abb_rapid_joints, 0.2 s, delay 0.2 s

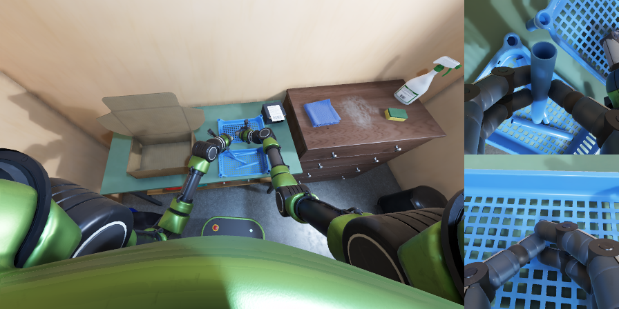R joints -11 17 60 62 -55 34, 674 -12 805, 71 25 -66, 33 -94 1, 0, tips 0 -6 144, 12 3 146, -12 2 142. L joints -17 -10 113 20 -47 141, 510 70 897, 38 -4 -92, 65 -70 29, 9, tips 0 13 144, 12 -12 146, -12 -13 146. Torso joints 677. Base. Camera 92 4 1662, 44 3 -90, 7 -100 0
T_ROB_R: MoveAbsJ [-10.7,16.7,59.6,61.9,-54.7,33.9], vmax, fine, tool0;
T_ROB_R: g_MoveTo 0.0;
T_ROB_R: Set_thumb [0.0,-5.7,143.9];
T_ROB_R: Set_index [11.5,2.7,145.9];
T_ROB_R: Set_middle [-11.5,2.3,142.1];
T_ROB_L: MoveAbsJ [-17.2,-10.1,113.0,19.8,-47.0,140.7], vmax, fine, tool0;
T_ROB_L: g_MoveTo 8.5;
T_ROB_L: Set_thumb [0.0,12.7,143.9];
T_ROB_L: Set_index [11.5,-12.4,145.9];
T_ROB_L: Set_middle [-11.5,-13.4,145.9];
Set_torso [676.9];
Set_base [0.0,0.0,0.0];

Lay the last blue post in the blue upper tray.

T_ROB_R: MoveAbsJ [-10.7,16.9,57.9,62.3,-54.4,33.2], vmax, fine, tool0;
T_ROB_R: Set_thumb [0.0,-5.1,143.4];
T_ROB_R: Set_index [11.5,2.1,145.8];
T_ROB_R: Set_middle [-11.5,7.4,145.7];
T_ROB_L: MoveAbsJ [-11.8,-9.5,99.8,40.4,-44.4,150.2], vmax, fine, tool0;
T_ROB_L: g_MoveTo 0.0;
T_ROB_L: Set_thumb [0.0,-6.9,134.1];
T_ROB_L: Set_index [11.5,3.5,138.8];
T_ROB_L: Set_middle [-11.5,3.6,138.5];
Set_base [0.1,0.0,0.0];
